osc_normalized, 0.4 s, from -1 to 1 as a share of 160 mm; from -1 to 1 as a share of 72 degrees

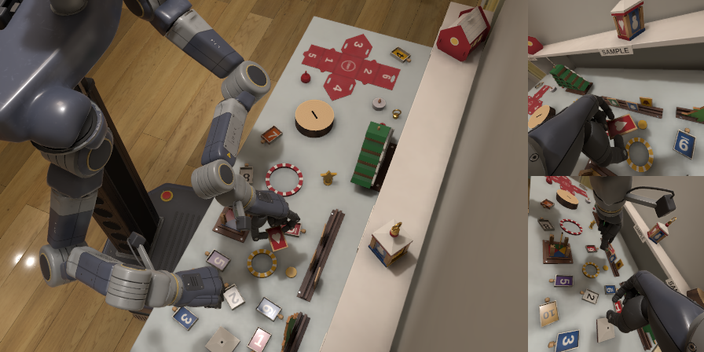R 329 -359 155, 0 0 -100, 84 54 0, 7, tips 15 31 124, 15 62 125, 6 44 75, -10 40 66, -22 39 59. L 438 -187 121, 7 -26 -96, -85 -52 8, 18, tips 17 -26 106, 16 -73 108, 6 -44 68, -10 -41 61, -21 -40 55. Base. Camera 566 -665 1208, -14 49 -86, 98 21 -4

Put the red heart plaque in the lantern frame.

[0.000, 0.000, 0.000, 0.000, 0.000, 0.000, 0.84, 0.000, 0.000, 0.000, 0.000, 0.000, 0.000, 0.000, 0.000, 0.000, 0.000, 0.000, 0.000, 0.000, 0.000, 0.000, -0.062, 0.016, 0.149, 0.165, 0.048, -0.322, 0.67, 0.000, 0.000, 0.000, 0.000, 0.000, 0.000, 0.000, 0.000, 0.000, 0.000, 0.000, 0.000, 0.000, 0.000, 0.000, 0.000, 0.000, 0.000]
